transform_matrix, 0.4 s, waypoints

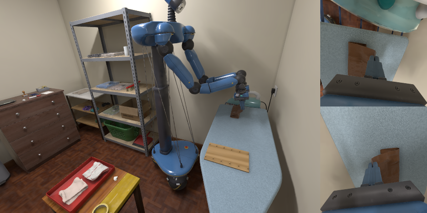R 609 -7 967, 22 1 -98, -98 -3 -22, 2. L 607 158 967, 22 0 -98, 98 2 22, 2. Base. Camera 617 -1171 1476, -50 76 -41, 85 52 -8
right matrix: 0.027 -0.976 0.215 0.609 -1.000 -0.025 0.010 -0.007 -0.004 -0.215 -0.977 0.967; gripper: 0.002
left matrix: -0.016 0.976 0.217 0.607 1.000 0.016 0.002 0.158 -0.002 0.217 -0.976 0.967; gripper: 0.002
base: 0.000 0.000 0.000

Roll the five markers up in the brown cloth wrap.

right matrix: 0.027 -0.997 0.069 0.629 -1.000 -0.027 0.000 -0.007 0.002 -0.069 -0.998 0.933; gripper: 0.000
left matrix: -0.016 0.997 0.070 0.626 1.000 0.017 -0.006 0.158 -0.007 0.070 -0.997 0.933; gripper: 0.000
